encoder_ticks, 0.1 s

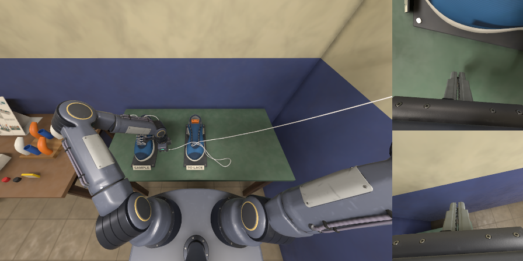R joints 6 7 -14 53 -55 94 -119, 340 -600 608, -9 -64 -77, -99 14 0, 3. L joints 24 55 28 107 -71 45 -28, 441 192 51, 0 -1 -100, 99 13 0, 2. Torso joints 579. Base. Head 0 54. Camera 46 0 804, 59 0 -81, 0 -100 0
2118,2129,1885,2652,1417,3121,693,3,2325,2670,2365,3269,1238,2558,1732,2,579,0,0,2048,2048,2662

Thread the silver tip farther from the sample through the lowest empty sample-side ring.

2118,2129,1885,2652,1417,3121,693,0,2310,2717,2330,3249,1197,2533,1763,0,579,0,0,2048,2048,2662
